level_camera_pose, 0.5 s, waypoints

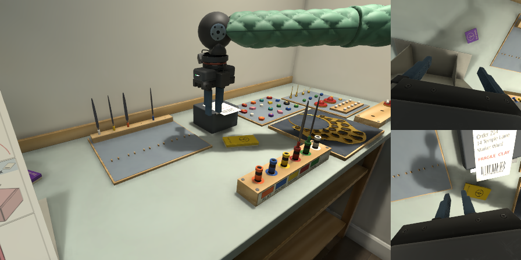R 51 238 610, 1 100 -1, 81 0 58, 26. L -427 112 336, 0 100 0, 81 0 58, 110. Base. Camera 349, 0 45 90, 100 1 0
R513559402501600499581500558026 L393528334500600500581500558110 B500500500

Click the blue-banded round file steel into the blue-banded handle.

R467564425500600500581500558026
